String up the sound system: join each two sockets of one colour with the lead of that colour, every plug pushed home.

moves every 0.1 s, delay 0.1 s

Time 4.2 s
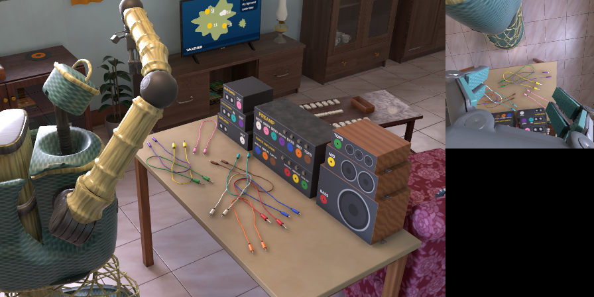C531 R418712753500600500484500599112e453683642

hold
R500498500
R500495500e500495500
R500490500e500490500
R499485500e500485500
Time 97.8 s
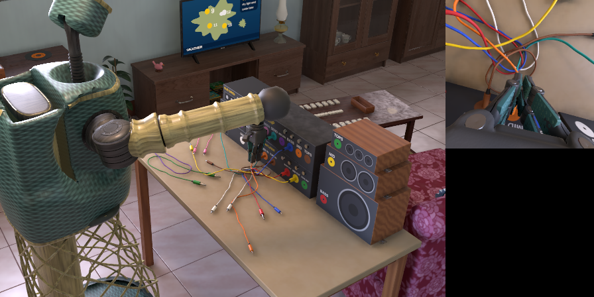C531 R537821767499600499444500583005e543705664

R502500501
R500500499501500499524
R499500499
hold
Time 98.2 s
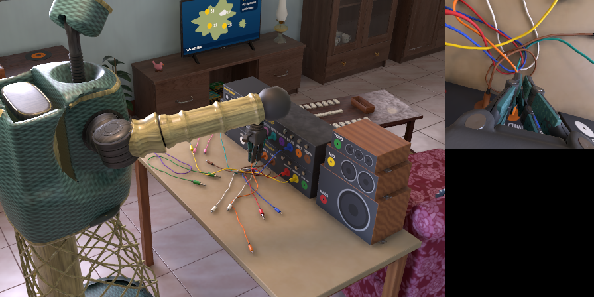C531 R537821767500600499444500583012e544704663

hold
R499498499500501500500
R496486495500504500500
R491474487500509500500
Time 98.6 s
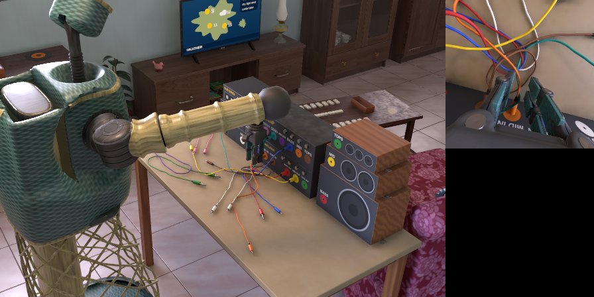C531 R537820766500600499446500584030e544704663

R486467472500518500500
R483469456500526500500
R485478446500532500500
R489488447500532501500
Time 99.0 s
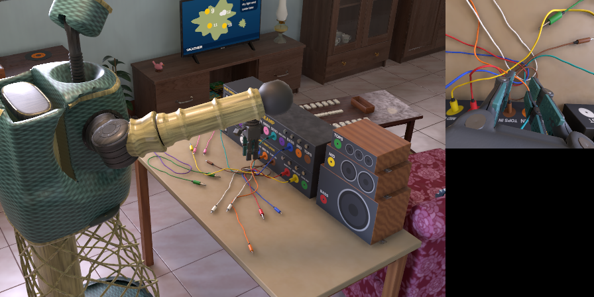C531 R531807752500600500473500596030e543693650

R494495465500521501500
R498498486
hold
hold
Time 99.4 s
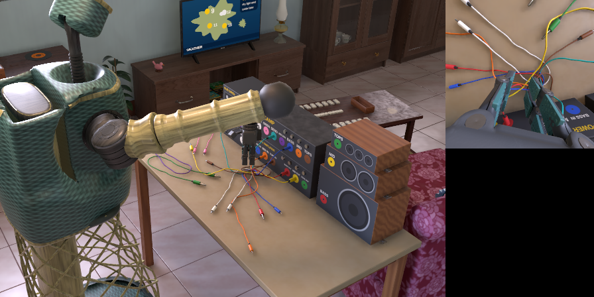C531 R529805740500600501498499600030e543688636

R500500500499500500500
R500500499
R500500499500501500500
R500500492500505500500
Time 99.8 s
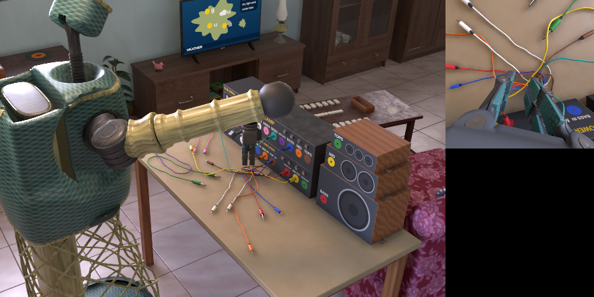C531 R529805739500600500498500600030e543688636

R500501484500510500500
R501501481500512500500
R501500481500512500500
R501500481500512500500
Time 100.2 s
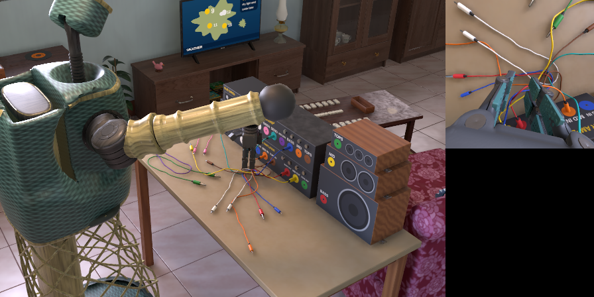C531 R529805733500600500513500599030e542687631

R501502478500513500500
R508506466499522500500e498505467
R516511453499531500500
R525517449500535500500
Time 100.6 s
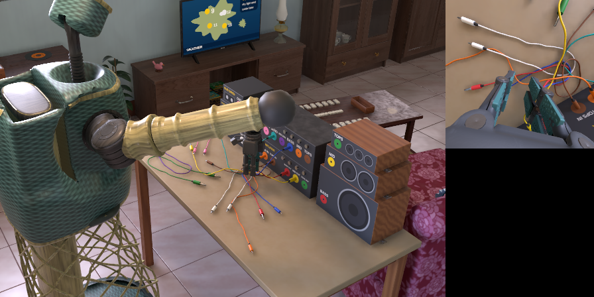C531 R532807720500600500540500591030e542688620

R532522453500534500500
R534527464500529500500
R532529475499523499500
R522526486499514499500
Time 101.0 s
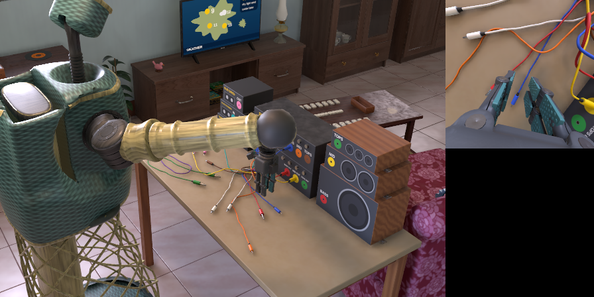C531 R546818702499600501578500563030e540693602

R511520495500507500500
R504511499500503500500
R501505500
hold
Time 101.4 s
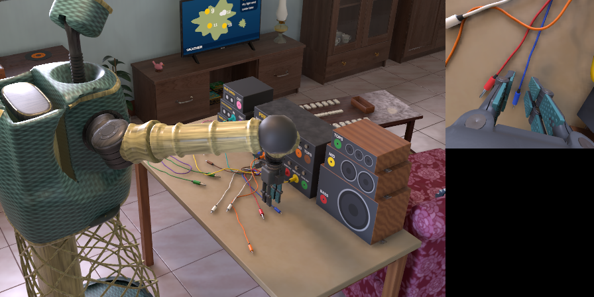C531 R551825699499600501584500554030e541698602

hold
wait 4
R499499501
hold
R500499500
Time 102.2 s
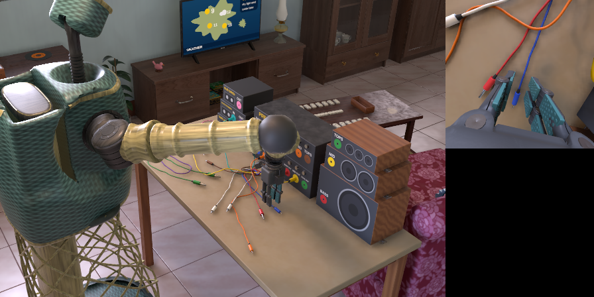C531 R551825699500600500584500554030e541698602

hold
R500500500500500500488
R500505502
R500510504
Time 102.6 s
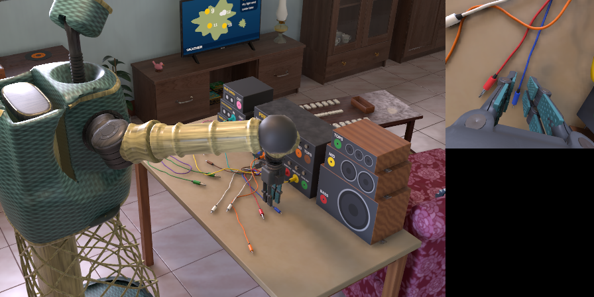C531 R551825699499600501584500554019e541698602

R500512503
R500511501
R500508500500501499500
R500504500
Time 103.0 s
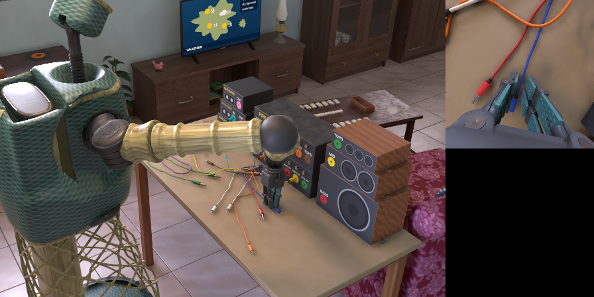C531 R551830700500600500584500554018e542700605

R499502500500500500500
hold
hold
R499501500499500500491
R499501500499500500491
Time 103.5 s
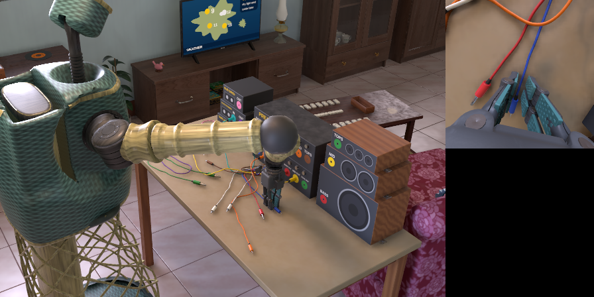C531 R551831700500600501584500554018e543700605

R499501500500500500485
hold
hold
hold
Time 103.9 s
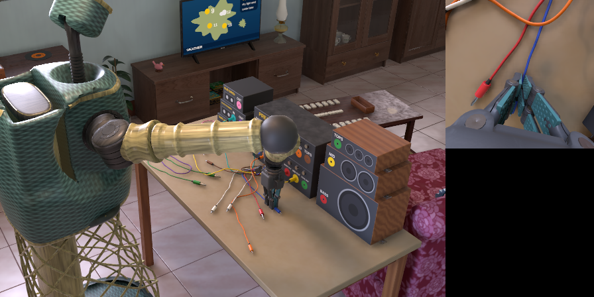C531 R551831700500600500584500554006e543700606

R498492500500498500500
R496478500500494500500
R488464502500488500500e493486486
R476454504500479501500
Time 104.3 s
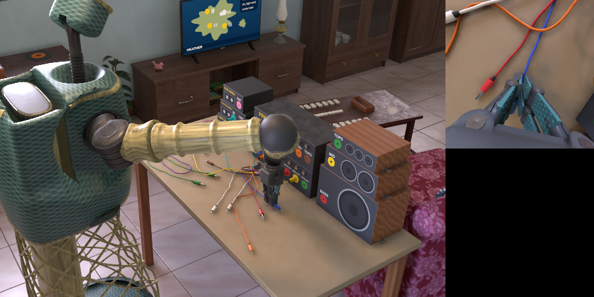C531 R550825700500600501581499559006e542698604

R464454508500472501500
R456461514500468501500
R453471521499466501500
R454479527499465501500
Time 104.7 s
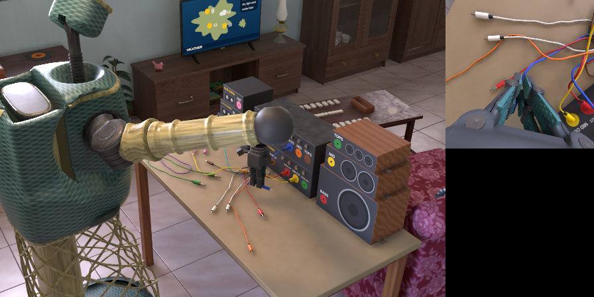C531 R534807704500600501549499587006e538690600

R457486534500464501500
R462492542500464502500
R470497549500465502500
R479502556500466501500
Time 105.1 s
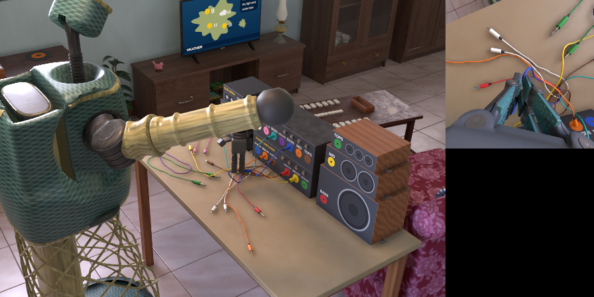C531 R516802720499600499497501600006e540684616

R488507559501467501500e506510561
R496510562501470501500e505516559
R505513561501477501500
R512516560501487500500
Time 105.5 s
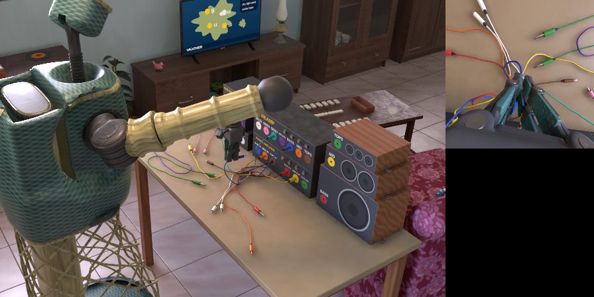C531 R512805745498600498452501588006e542687644

R517520556501494499500
R521524551
R520526540
R517526526
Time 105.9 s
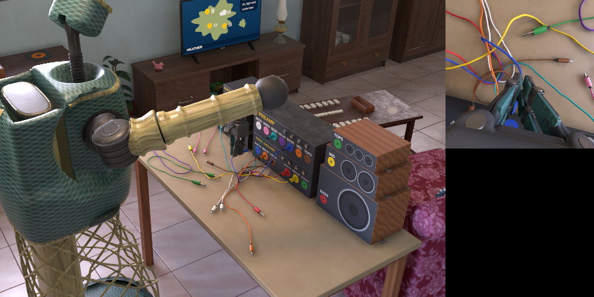C531 R519814769498600497444501583006e541696666

R514519515
R513509510
R510502506
hold
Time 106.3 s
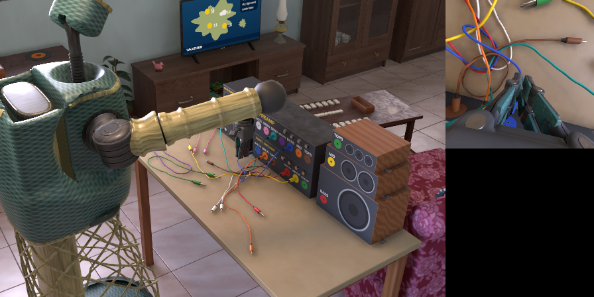C531 R525820775498600498445500583006e541703673

hold
R500500500
hold
hold
hold
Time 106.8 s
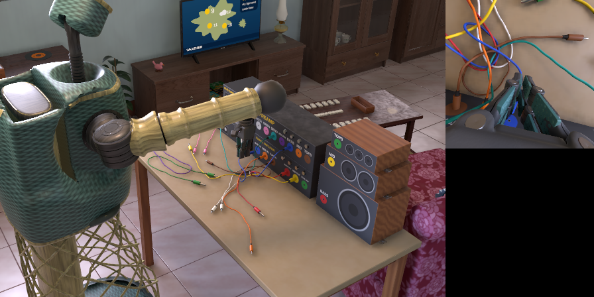C531 R525821776498600498445500583006e541704674

hold
R501499502
R503499504
R504500504
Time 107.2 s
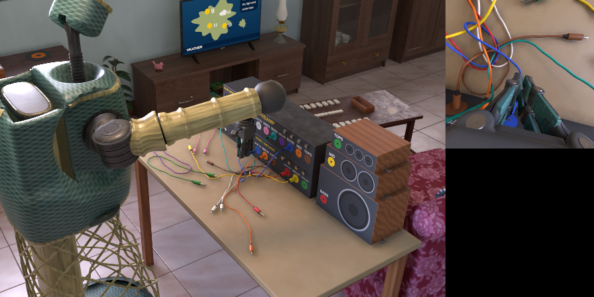C531 R526820776498600498445500583006e541704674

R505500504
R505500503
R505500503
hold
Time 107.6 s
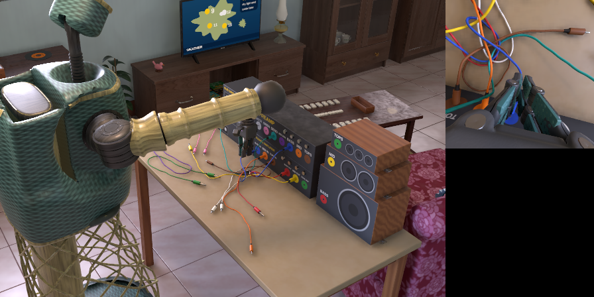C531 R528820778498600498445500583006e540704675

R502500501501500500500
hold
hold
R505499503
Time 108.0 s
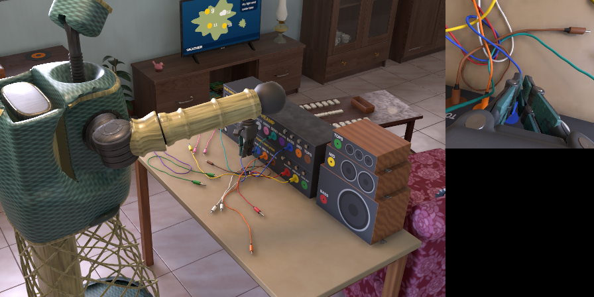C531 R528820778498600499445500583006e541705674

R507499505
R508500505
R509499506
R509499505
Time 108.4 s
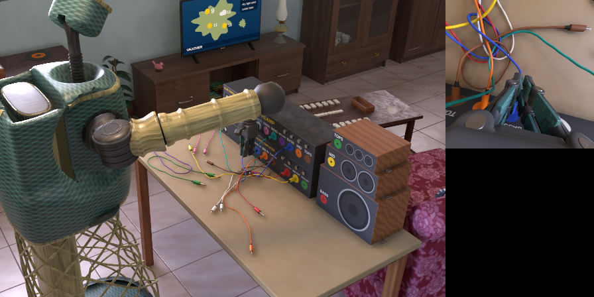C531 R529821779497600498445500583006e540706675

hold
hold
R506499504
hold
R503499502
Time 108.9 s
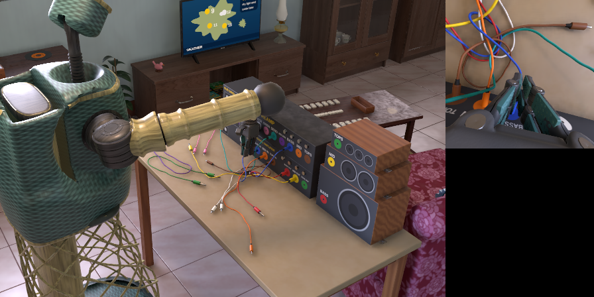C531 R530820779497600498445500583006e540706675

R500499500501500498524
hold
hold
hold
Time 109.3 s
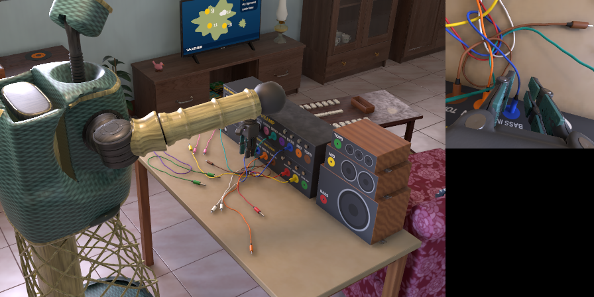C531 R530820779498600499445500583030e540705675

R499498499500501500500
R496488495500503500500
R492477488500507500500
R485470474500514500500
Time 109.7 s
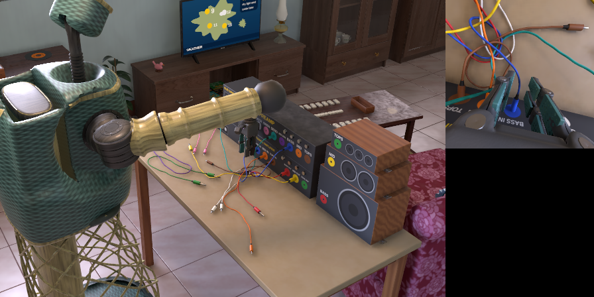C531 R529817778498600499447500585030e540704674

R480470461500520500500
R480477451500525500500
R482485445500529500500
R485493442500532500500
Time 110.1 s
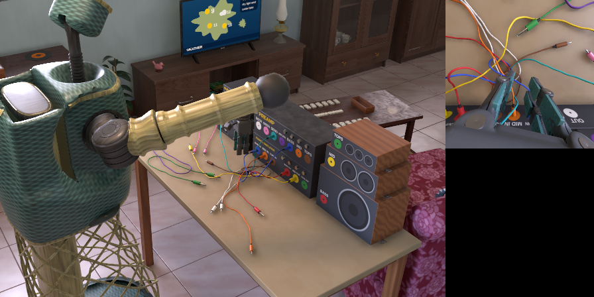C531 R521806760499600500477499597030e541691660

R488497441499533500500
R493502440499534501500
R497506440499534500500
R503510440499533500500
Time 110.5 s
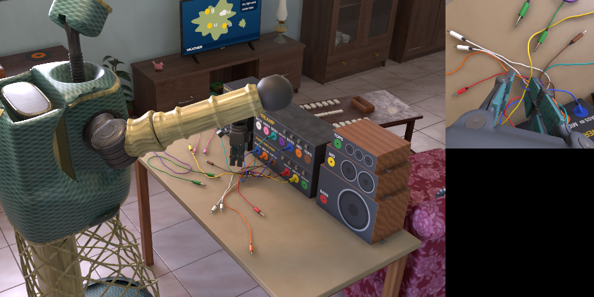C531 R517805734499600501527499596030e541683638

R509513442499532500500
R516518445499531500500
R521523450499528500500
R524526460499523500500
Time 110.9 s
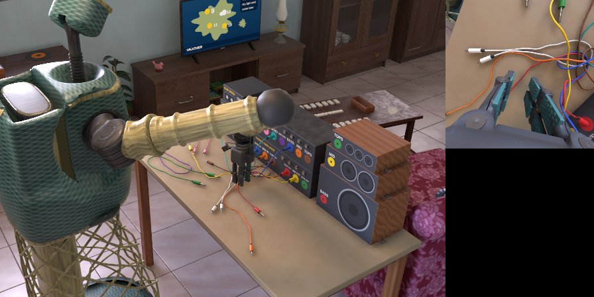C531 R522812710500600501568499573030e540684615

R523527472499518500500
R515524485499512500500
R507518493499506499500
R503511498
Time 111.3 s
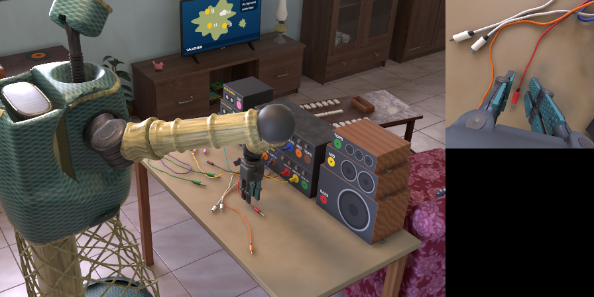C531 R531823699499600501583500555030e540691605

R501505500
hold
hold
hold
R500505501500501500488
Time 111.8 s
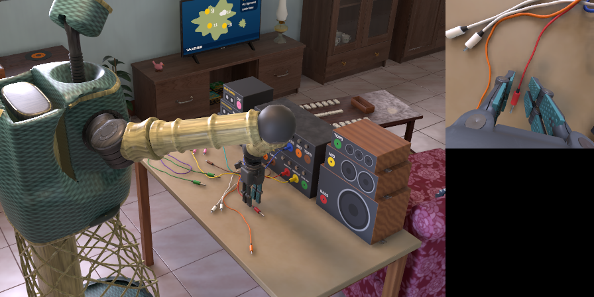C531 R531825699500600500584500554030e541692606

R501510503
R500512502
R500511501
R500508500
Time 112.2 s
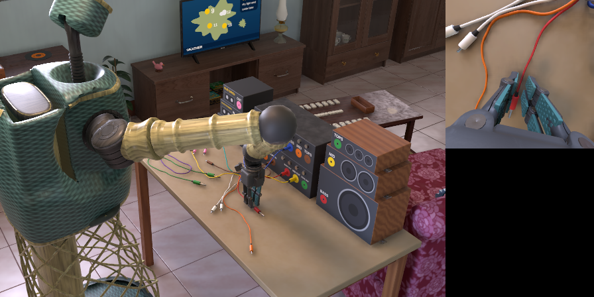C531 R531829699500600500584500554018e542694608

R500504500
R500501501
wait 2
R499501502
R498501502
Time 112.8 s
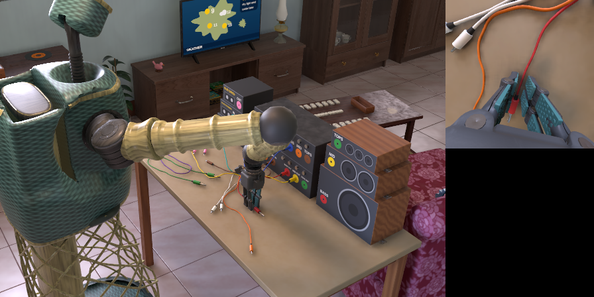C531 R532831699500600500584500554018e542695609

hold
R499501501500500500482
hold
hold
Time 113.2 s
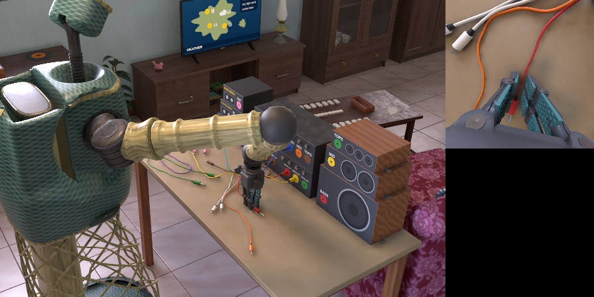C531 R531831700500600500584500554012e542695609

hold
R500498501500499500500
R501487500500495500500
R503473499500490500500e493488485
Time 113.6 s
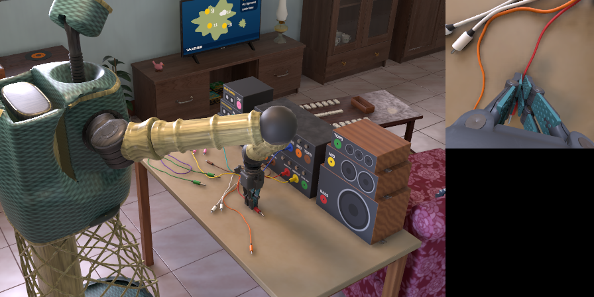C531 R531831700500600500584500554006e542695610

R509461496500482500500e489483476
R516456492500474501500e487483471
R523461488499469501500e488489470
R530470484499467500500e489496472
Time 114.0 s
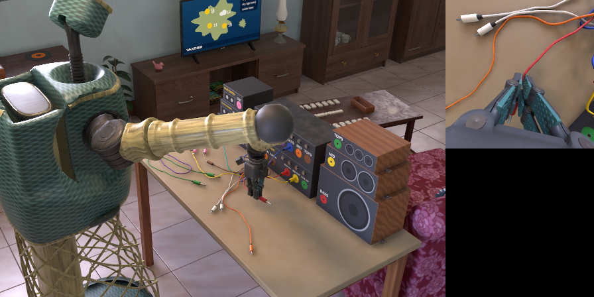C531 R535816698500600501567499574006e538689600

R535479483500467500500
R537487482500467500500
R538494482499467500500
R539499482499467500500
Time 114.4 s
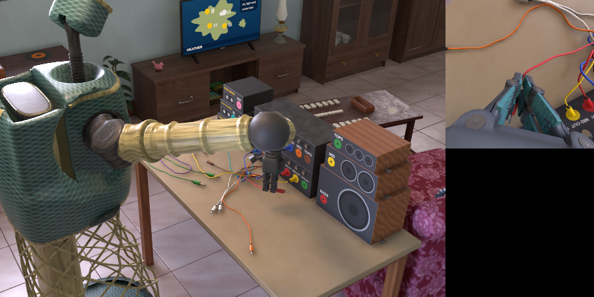C531 R550806691499600501524499597006e534689588

R540505483500467499500
R540512483500468499500
R539521486500469499500
R535527491500472500500
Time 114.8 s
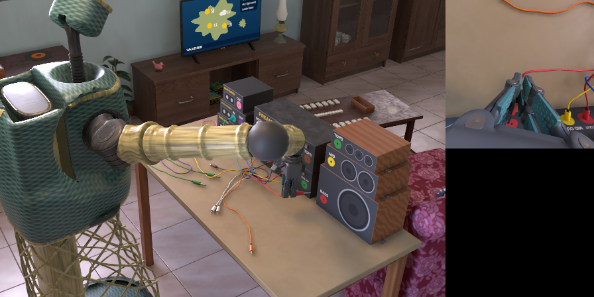C531 R567808683499600500475499597006e533694583

R525529496499480499500
R516525501500487499500
R511514505500493499500
R510504507
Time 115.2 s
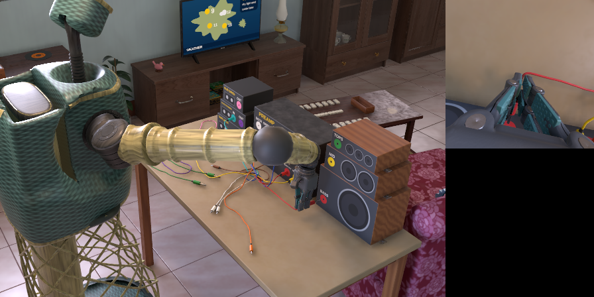C531 R579820681499600500446499584006e537700588

R506500505
hold
hold
hold
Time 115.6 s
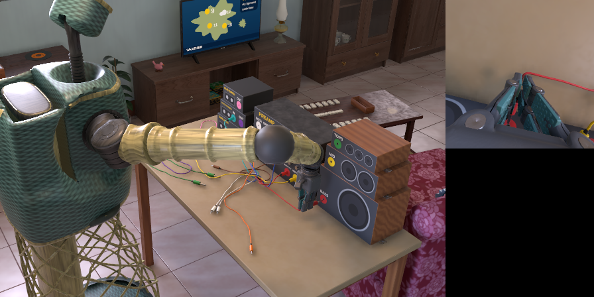C531 R582821683499600500445500583006e538700591

hold
hold
hold
hold
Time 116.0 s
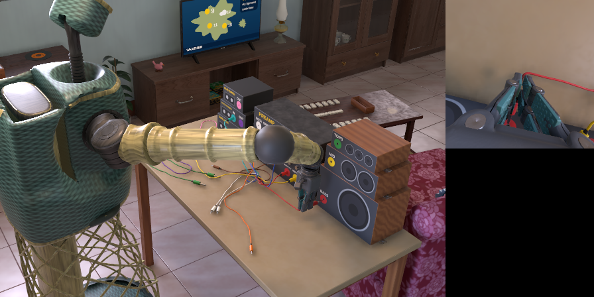C531 R582821683499600500445500583006e538700591

hold
R501499502
R502499503
R503500503
R503500503
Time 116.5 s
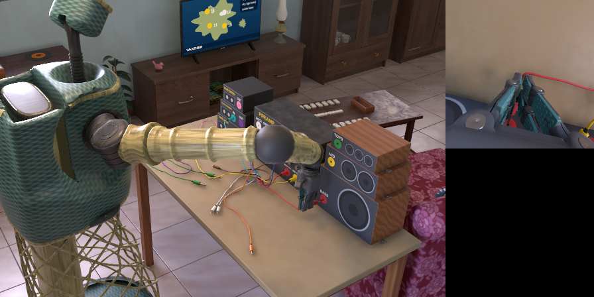C531 R583821683499600500445500583006e539700592

R504499503
R505499503
hold
R501500501
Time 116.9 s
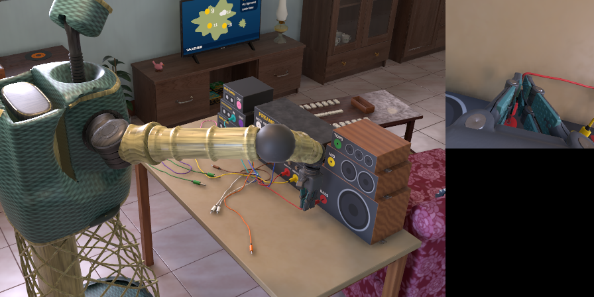C531 R584821685499600500445500583006e539700594

hold
R500499500
hold
R501499501
R504499503
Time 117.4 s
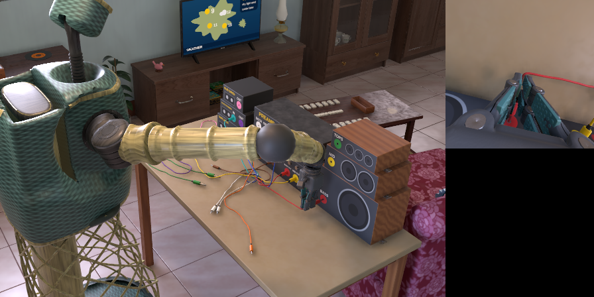C531 R585821685499600500445500583006e539700594

R507499506
R510500507
R511500508
R512499508
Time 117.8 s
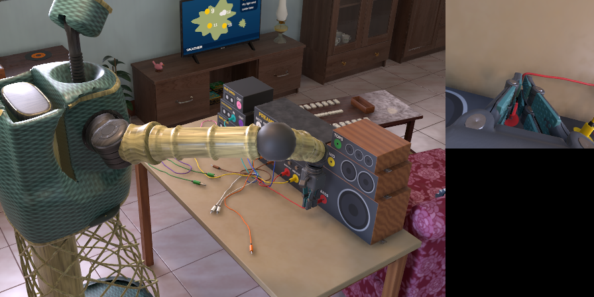C531 R587821686499600499445500583006e540701597

R514499509
R512500508
hold
hold
